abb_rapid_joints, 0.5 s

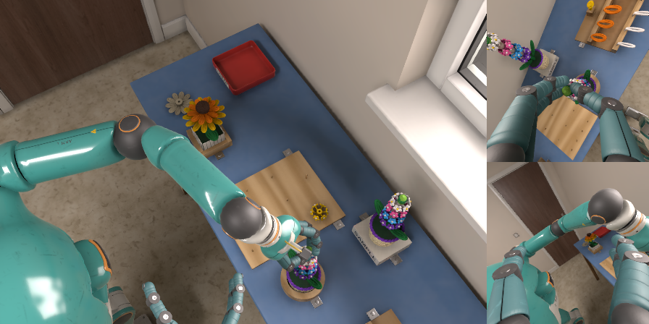R joints 25 59 52 136 -50 67 -76, 311 -222 1218, 35 93 -7, 83 -35 -43, 126, tips 0 -75 146, 12 74 147, -12 74 147. L joints 117 9 -64 67 -115 78 -82, 546 -235 1026, 46 -30 -84, -87 -32 -36, 4, tips 0 12 145, 12 -6 144, -12 -14 147. Torso joints 430. Base. Camera 304 -453 2014, 22 42 -88, 83 -55 -5
T_ROB_R: MoveAbsJ [24.9,58.7,52.1,135.7,-50.0,67.2,-75.6], vmax, fine, tool0;
T_ROB_R: g_MoveTo 126.1;
T_ROB_R: Set_thumb [0.0,-74.9,145.6];
T_ROB_R: Set_index [11.5,73.6,146.7];
T_ROB_R: Set_middle [-11.5,73.6,146.7];
T_ROB_L: MoveAbsJ [117.2,9.4,-63.6,66.8,-115.4,78.4,-81.8], vmax, fine, tool0;
T_ROB_L: g_MoveTo 4.3;
T_ROB_L: Set_thumb [0.0,11.7,144.8];
T_ROB_L: Set_index [11.5,-5.8,143.9];
T_ROB_L: Set_middle [-11.5,-13.7,147.0];
Set_torso [430.2];
Set_base [0.0,0.0,0.0];

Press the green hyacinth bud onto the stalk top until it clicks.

T_ROB_L: MoveAbsJ [116.1,9.4,-64.5,67.8,-116.2,77.6,-81.0], vmax, fine, tool0;
T_ROB_L: g_MoveTo 0.0;
T_ROB_L: Set_thumb [0.0,5.9,142.5];
T_ROB_L: Set_index [11.5,-6.3,144.4];
T_ROB_L: Set_middle [-11.5,-4.2,143.8];
Set_base [0.2,0.2,0.0];
